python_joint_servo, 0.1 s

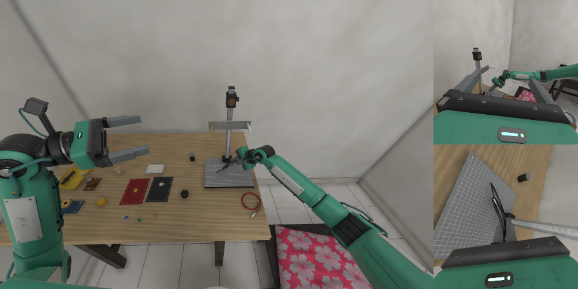R joints 44 23 -51 82 -121 52 -99, 718 -35 114, 42 60 -68, 50 47 72, 3. L joints 17 35 22 143 -86 71 -14, 426 220 498, 52 -85 -7, -85 -51 -11, 110. Torso joints 723. Camera 140 8 723, 76 6 -65, 8 -100 0
right.servo_j([0.776, 0.406, -0.894, 1.433, -2.110, 0.900, -1.728])
right.gripper.move(0.003)
left.servo_j([0.303, 0.605, 0.378, 2.494, -1.498, 1.241, -0.240])
left.gripper.move(0.110)
torso.move(0.723)

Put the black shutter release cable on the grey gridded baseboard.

right.servo_j([0.742, 0.405, -0.911, 1.402, -2.108, 0.814, -1.823])
right.gripper.move(0.000)
